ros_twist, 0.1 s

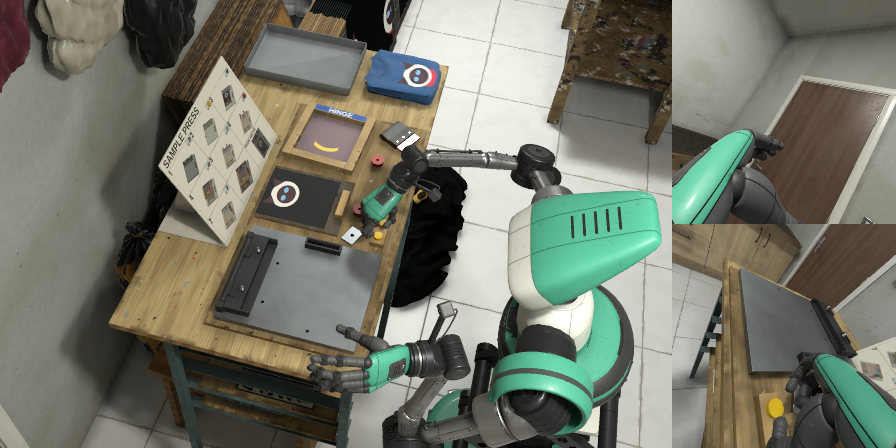R 472 -258 46, 2 2 -100, 60 80 3, 19, tips 17 23 106, 17 70 108, 6 43 74, -9 40 66, -21 39 59. L 450 326 457, 99 -12 -9, -15 -89 -44, 96, tips 15 12 123, 21 -106 124, 4 -106 125, -13 -107 122, -28 -104 102. Base. Camera 302 985 1640, 14 -61 -78, -96 -26 4

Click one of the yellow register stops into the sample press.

right_twist: {linear: {x: 0.001, y: 0.001, z: -0.070}, angular: {x: 0.00, y: 0.00, z: 0.00}}
right_gripper: {position: 0.018}
right_thumb: {thumb_x: 0.000, thumb_y: 0.014, thumb_z: -0.003}
right_index: {index_x: -0.001, index_y: -0.012, index_z: 0.002}
right_middle: {middle_x: 0.000, middle_y: 0.000, middle_z: 0.000}
right_ring: {ring_x: 0.000, ring_y: 0.000, ring_z: 0.000}
right_little: {little_x: 0.000, little_y: 0.000, little_z: 0.000}
left_twist: {linear: {x: 0.000, y: 0.000, z: 0.000}, angular: {x: 0.00, y: 0.00, z: 0.00}}
left_gripper: {position: 0.096}
left_thumb: {thumb_x: 0.000, thumb_y: 0.000, thumb_z: 0.000}
left_index: {index_x: 0.000, index_y: 0.000, index_z: 0.000}
left_middle: {middle_x: 0.000, middle_y: 0.000, middle_z: 0.000}
left_ring: {ring_x: 0.000, ring_y: 0.000, ring_z: 0.000}
left_little: {little_x: 0.000, little_y: 0.000, little_z: 0.000}
cmd_vel: {linear: {x: 0.000, y: 0.000}, angular: {z: 0.00}}
